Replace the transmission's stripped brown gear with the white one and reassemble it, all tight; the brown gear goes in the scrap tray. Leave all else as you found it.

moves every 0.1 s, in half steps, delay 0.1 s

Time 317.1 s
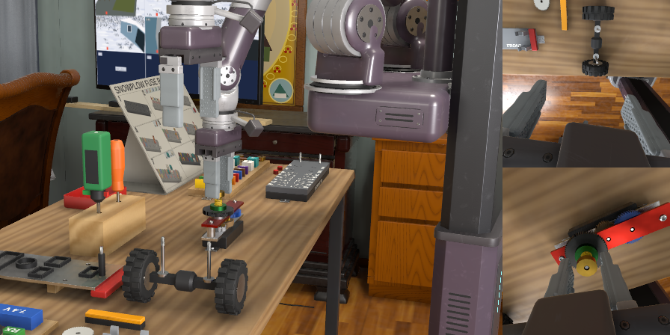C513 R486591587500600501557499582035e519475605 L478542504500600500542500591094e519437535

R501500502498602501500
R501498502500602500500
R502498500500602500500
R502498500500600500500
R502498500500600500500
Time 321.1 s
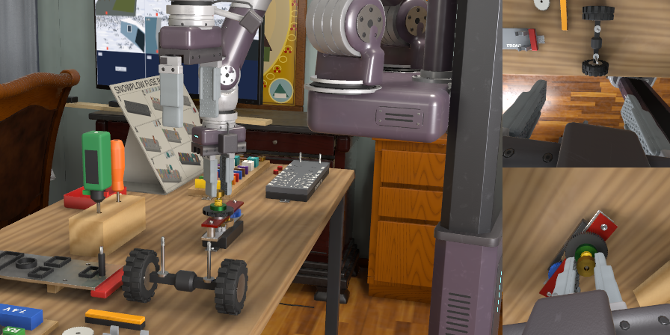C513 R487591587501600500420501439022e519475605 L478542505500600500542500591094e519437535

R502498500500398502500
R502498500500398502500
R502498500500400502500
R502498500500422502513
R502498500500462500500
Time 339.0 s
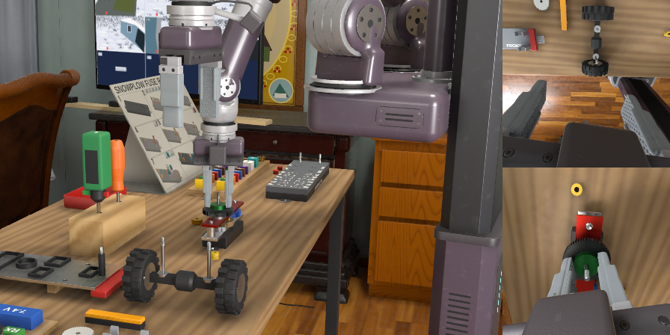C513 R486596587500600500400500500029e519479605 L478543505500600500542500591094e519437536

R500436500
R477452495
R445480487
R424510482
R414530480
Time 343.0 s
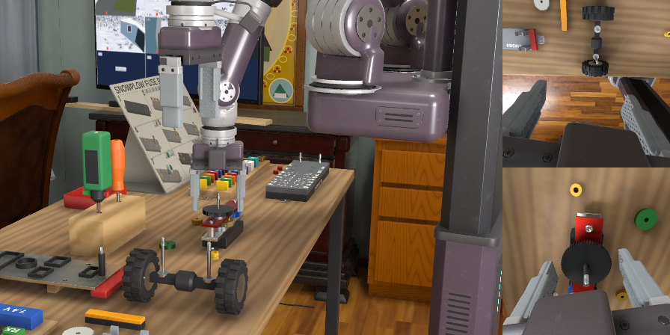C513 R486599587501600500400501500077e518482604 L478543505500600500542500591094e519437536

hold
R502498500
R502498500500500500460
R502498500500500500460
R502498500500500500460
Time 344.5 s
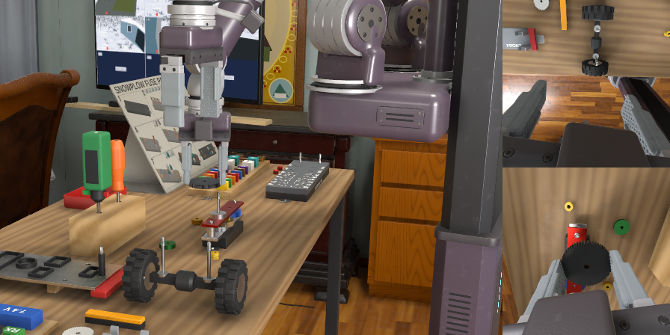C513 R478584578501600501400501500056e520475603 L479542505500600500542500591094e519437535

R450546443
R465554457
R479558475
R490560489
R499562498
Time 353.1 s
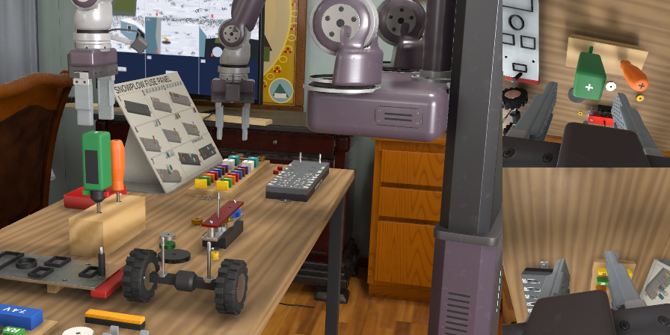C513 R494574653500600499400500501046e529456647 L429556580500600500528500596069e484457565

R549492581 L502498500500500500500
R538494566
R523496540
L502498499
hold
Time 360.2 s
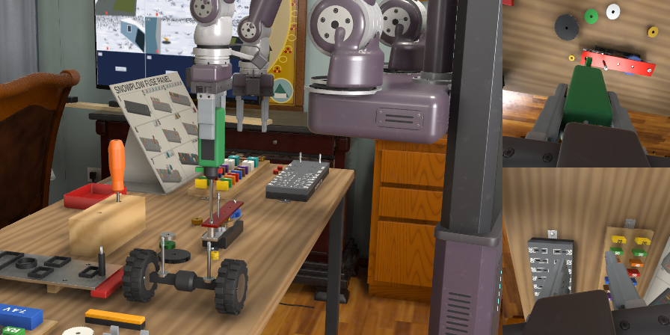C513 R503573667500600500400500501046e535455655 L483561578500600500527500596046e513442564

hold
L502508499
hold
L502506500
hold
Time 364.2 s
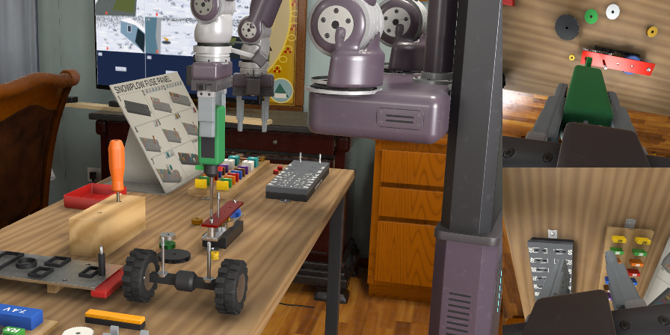C513 R503573667500600500400500501046e535455655 L483560578500600500527500596046e513441563

L500500498
L500496498
L502486499
L502466499
L504448501
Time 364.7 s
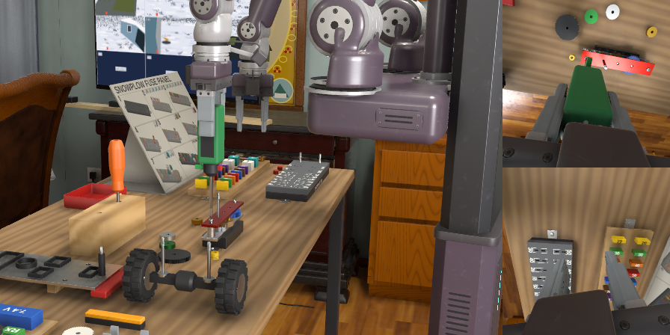C513 R502573667500600500400500501046e535455655 L482559578500600500527500596046e514441563

L508432516
L512428536
L518452564
L523480587
L524494598
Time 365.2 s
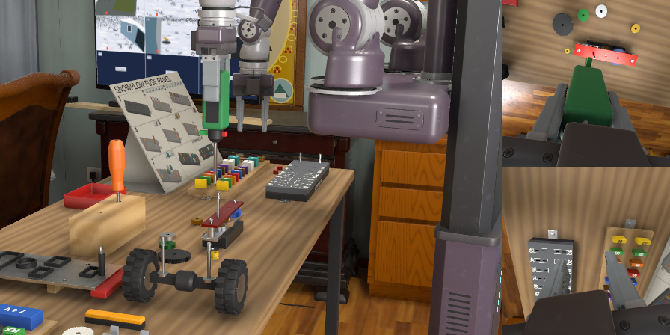C513 R503573667500600500400500501046e535455655 L485544586500600500527500596046e525435560

L526498599
L526508592
L524518582
L518532556
L511544531
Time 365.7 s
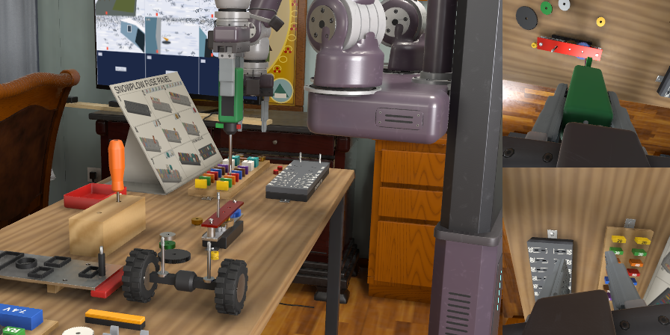C513 R502573667500600500400500501046e535455655 L492546611500600499527501596046e522438573

L505546514
L501540502
L502524499
hold
hold
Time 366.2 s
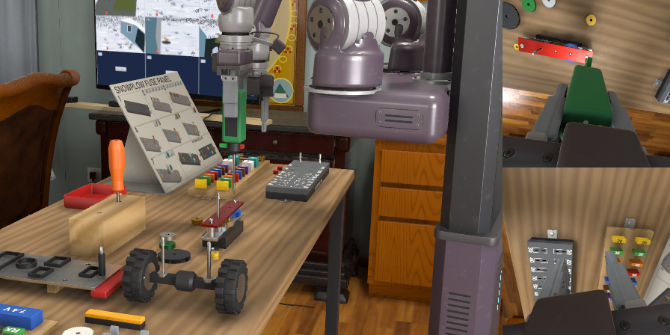C513 R502573667500600500400500501046e535455655 L493557616500600500527500596046e518444581

hold
hold
hold
L501498496
hold
hold
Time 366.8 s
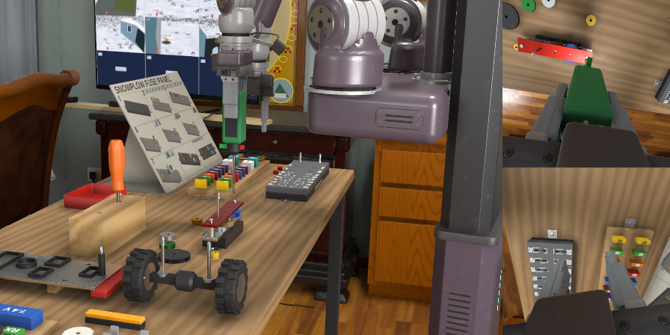C513 R502573667500600500400500501046e535455655 L493557616500600500527500596046e518444581

hold
L504504499
L506510499
L506508499
hold
hold
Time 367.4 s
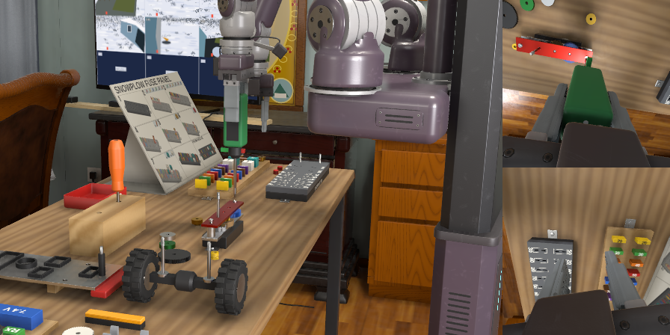C513 R502573667500600500400500501046e535455655 L494559616500600500527500596046e517445582

hold
L500498498
L500502500
L502506500
L502508499
L502506499
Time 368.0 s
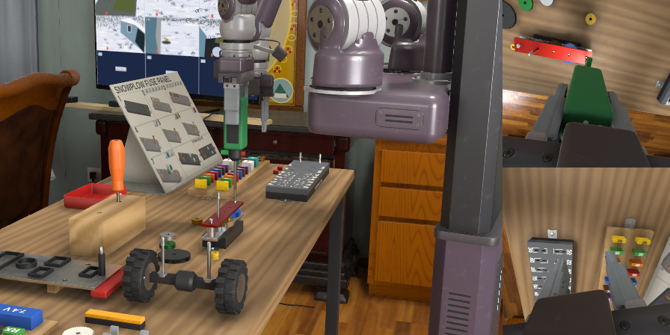C513 R502573667500600500400500501046e535455655 L494561616500600500527500596046e517445583

L502506499
L502508499
hold
hold
L500508498
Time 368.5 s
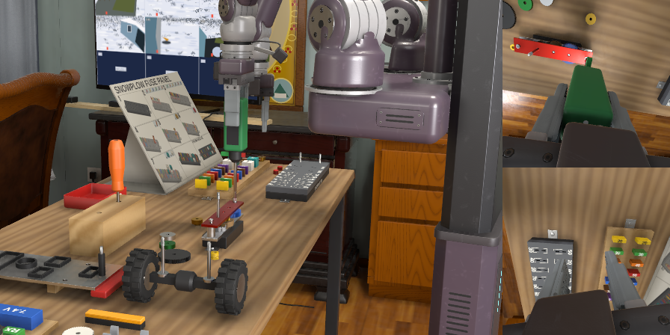C513 R503573667500600500400500501046e535455655 L494561616500600500527500596046e516446583

hold
hold
hold
L502506499
hold
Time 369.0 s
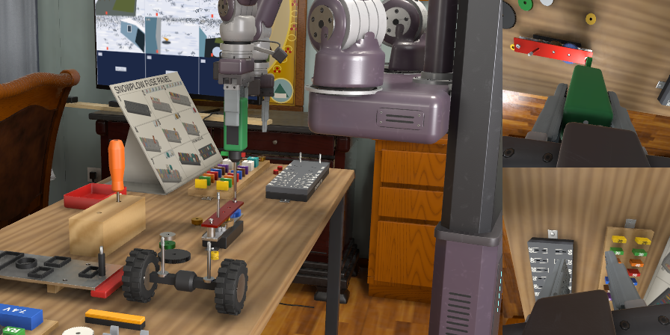C513 R503573667500600500400500501046e535455655 L494561616500600500527500596046e516446583

hold
hold
hold
hold
hold
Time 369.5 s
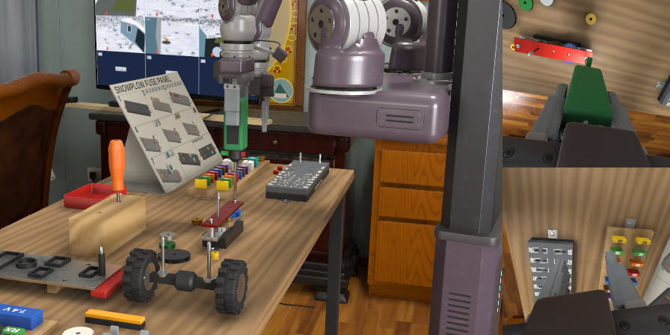C513 R503573667500600500400500501046e535455655 L494561616500600500527500596046e516446583

hold
L500508498
L500506498
hold
hold
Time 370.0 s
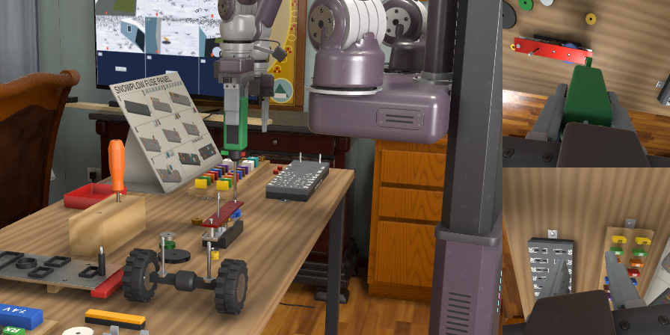C513 R503573667500600500400500501046e535455655 L494561616500600500527500596046e516446583

hold
hold
hold
hold
hold
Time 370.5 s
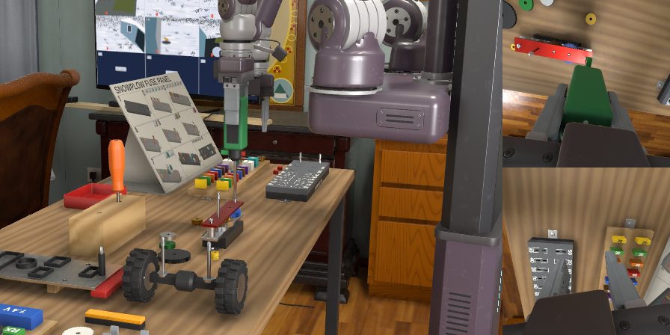C513 R503573667500600500400500501046e535455655 L494560616500600500527500596046e516446583

hold
L502508499
hold
L500508498
hold
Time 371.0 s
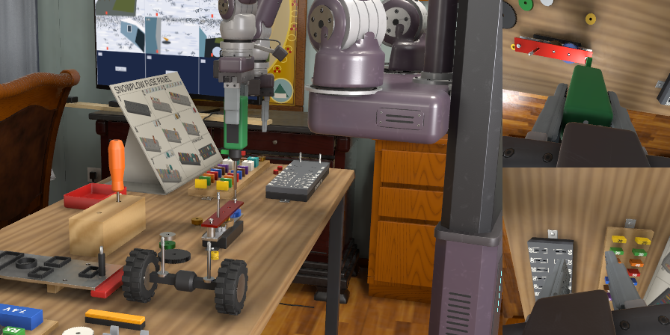C513 R503573667500600500400500501046e535455655 L494560616500600500527500596046e517445583

hold
hold
hold
hold
hold
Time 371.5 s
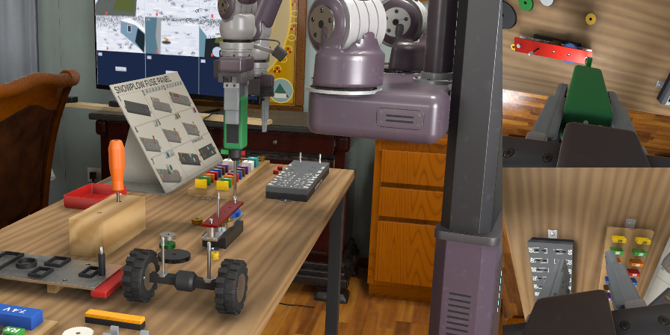C513 R503573667500600500400500501046e535455655 L494560616500600500527500596046e517445583

hold
hold
hold
hold
hold
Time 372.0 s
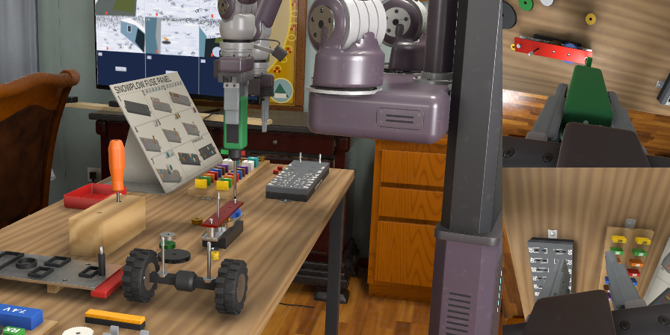C513 R503573667500600500400500501046e535455655 L494560616500600500527500596046e517445583

hold
hold
hold
L503504497
L503500497
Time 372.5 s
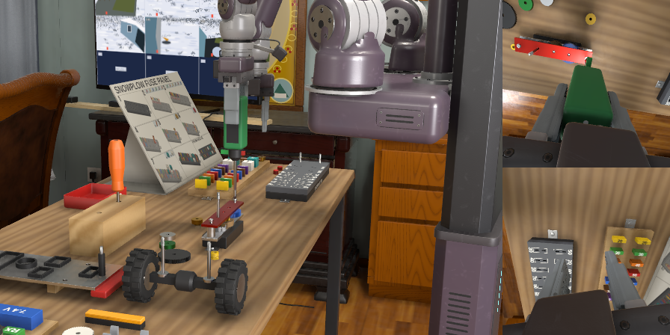C513 R503573667500600500400500501046e535455655 L494560616500600500527500596046e517445583

L503496497
L503486497
L503466497
L501446496
L501426488
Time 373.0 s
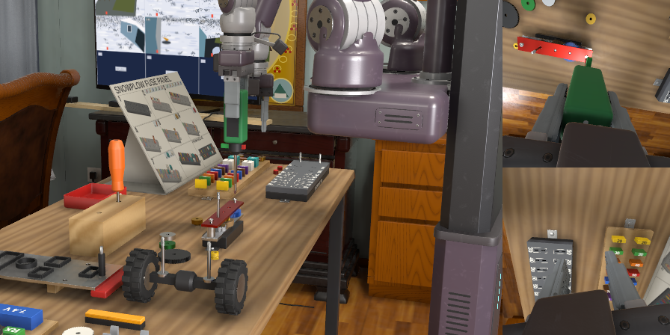C513 R502573667500600500400500501046e535455655 L494555615500600500527500596046e518443581

R501500494 L498416473
R496502474502502500500 L495440441500502500500
R492506449502506500500 L492474414
R487508423500508500500 L489492399498504500500
R484510404498510500503 L490496395498506500500
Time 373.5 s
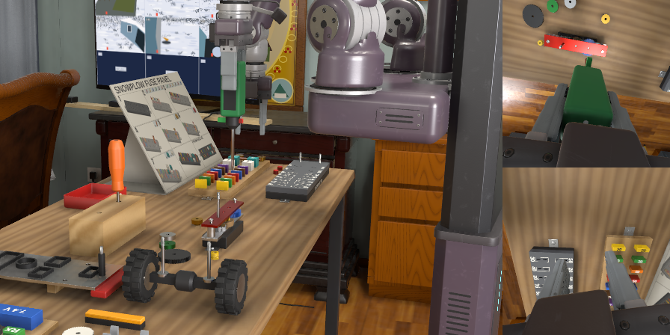C513 R501574660500600501400500504046e533456651 L492541601500600501528499596046e526435566

R483512397498510501500 L492498395
R485514398500510502500 L491498397498504501500
R485514398500510500500 L491498397498506501500
R483512397498510501500 L491498397
R485512398496512501500 L491498399498504500500
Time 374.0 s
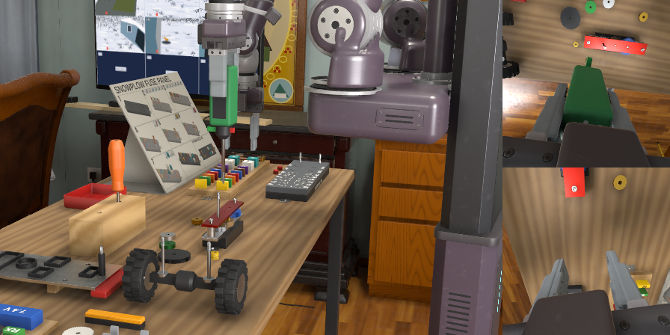C513 R496578632500600502401500513049e528459635 L488541572500600501533499595046e532433554

R485514398498512500503 L491498399
R483514399498510500500 L491498399496504501500
R483514399498510501500 L491498397496506501500
R485526406498510501500 L491496399498506500500
R486542421498508501500 L491496399498504500500
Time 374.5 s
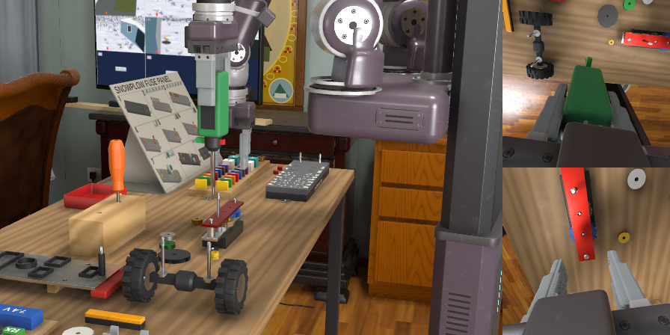C513 R491583604500600502403500523052e525465618 L484541544500600501537499593046e533433550

R492564455 L489498399498504501500
R499578485 L491498399498504501500
R502574500 L490496401496504499500
R501558502 L490496403496504499500
R501532502 L493496414498504501500
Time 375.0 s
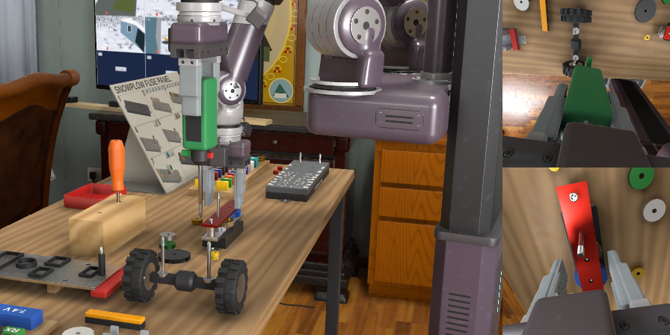C513 R489601596500600501403500526052e519480609 L480541516500600501540499592046e524435543

L496496431
L499496463498502500500
hold
L502496500
hold
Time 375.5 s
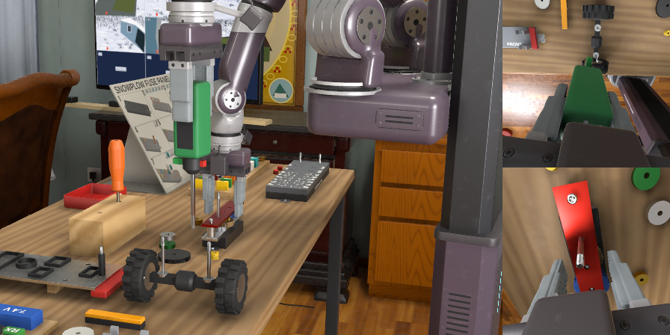C513 R489603596500600501403500526052e518484609 L479541504500600500542500591046e520436536

hold
hold
hold
L503496503
Le493484494
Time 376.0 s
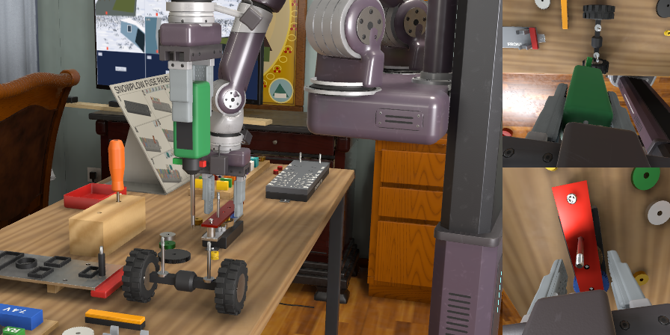C513 R489603596500600501403500526052e518484609 L479541504500600500542500591046e520436536

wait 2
Le496488493
hold
L503496503
R503500503
R503500503498502500500
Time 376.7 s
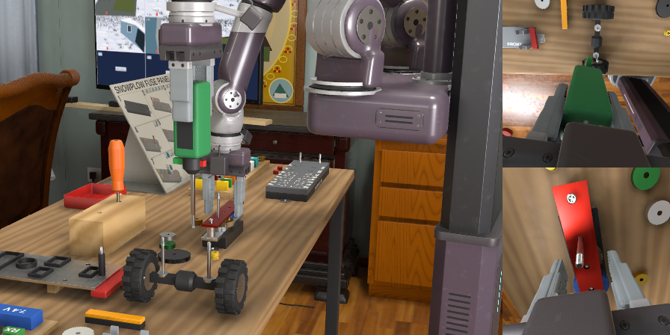C513 R489603596500600501403500526052e518484609 L479541504500600500542500591046e520436536

R501500502498502500460
R501500502500500500460
R502500500500500500460
R504500501500500500490
R504490501500500500490
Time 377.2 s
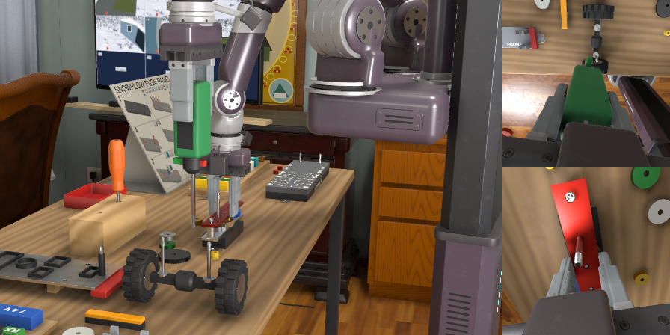C513 R489604596500600500404500527031e517484609 L479541504500600500542500591046e520436536

R504476501500500500490
R502458500
R502442500
R502432500
R501430502
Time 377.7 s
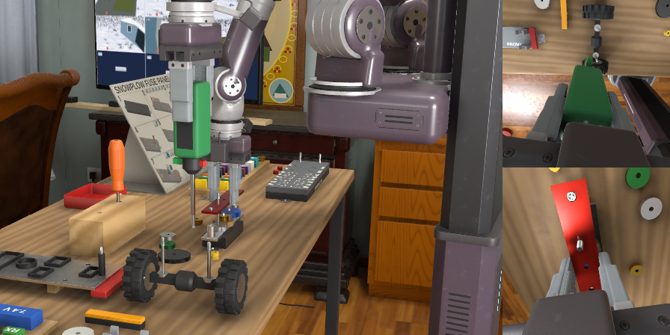C513 R489595596500600500404500527031e520477610 L479541504500600500542500591046e520436536

R495440513
R480454532
R465472551
R456492566
R451502571
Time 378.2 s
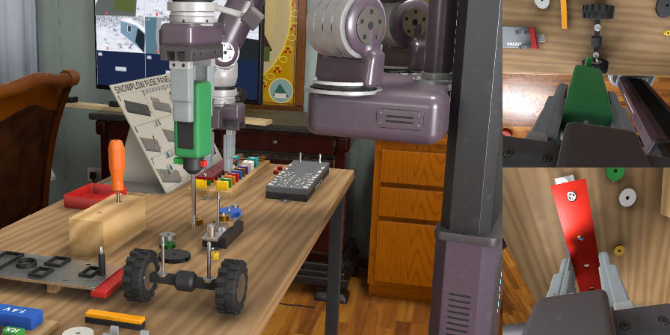C513 R485581602500600500404500527031e522467617 L479541504500600500542500591046e520436536

R450504574
R450504574
R450504572
R450506572
R450510572
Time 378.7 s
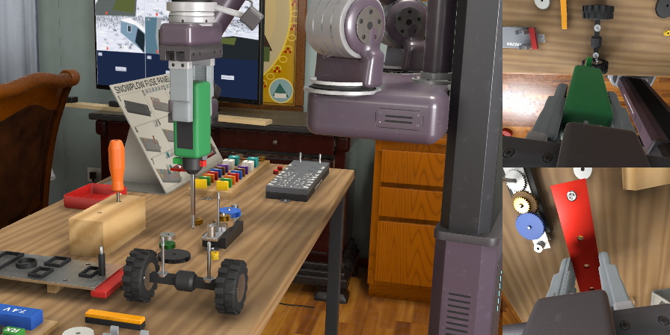C513 R470583622501600499404501527031e515472629 L479541504500600500542500591046e520436536

R459528562
R471550545
R484566525
R495576511501500502500
R501578502
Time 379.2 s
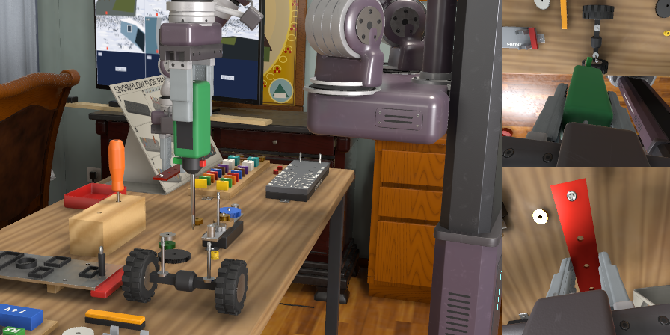C513 R460596636501600500404501527031e507489637 L479541504500600500542500591046e520436536

R502578499
R502568499
R502548500
R502532500
R504524499
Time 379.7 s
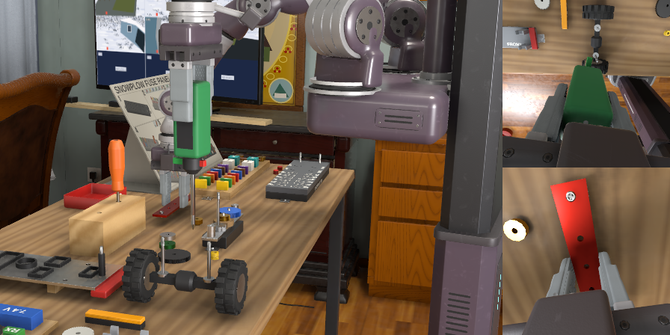C513 R460612637500600500404500527031e504501637 L479541504500600500542500591046e520436536

R504516499
hold
hold
hold
R502500500500500500517
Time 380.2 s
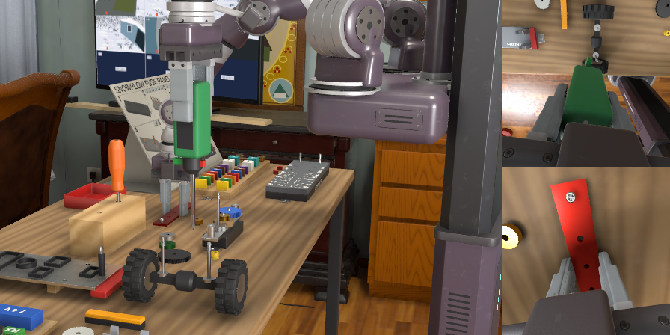C513 R460616636500600500404500527031e504505637 L479541504500600500542500591046e520436536

hold
hold
hold
R502478500
R504444501
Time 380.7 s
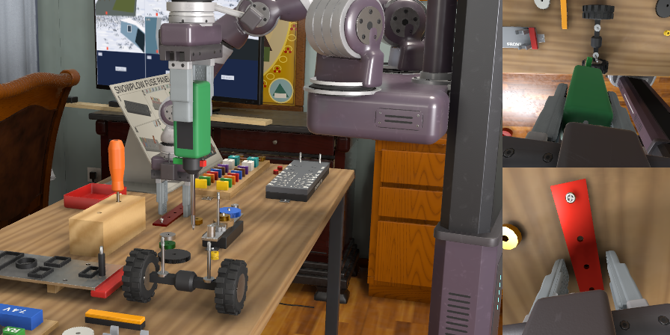C513 R460615636500600500404500527048e504503637 L479541504500600500542500591046e520436536

R504420501
R502410500
R515424487500496500503
R539450464500490500500
R558472446500488498504
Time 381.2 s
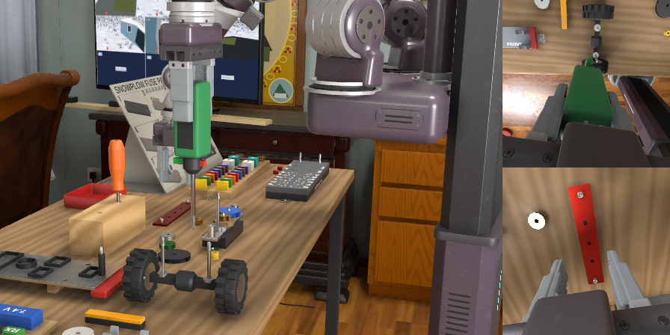C513 R462596634499600500403499524051e507488636 L479541504500600500542500591046e520436535

R567490436500486498500
R569498434498484500504
R571498434498484500500
R571498434500484498504
R571500433500484498500
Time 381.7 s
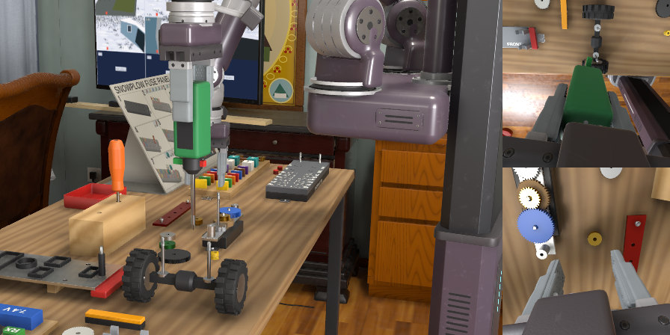C513 R480594616499600500401499511063e514477625 L479541504500600500542500591046e520436536

R561514442498486500500
R545540459498488500500
R525554479
R512550493
R504532499
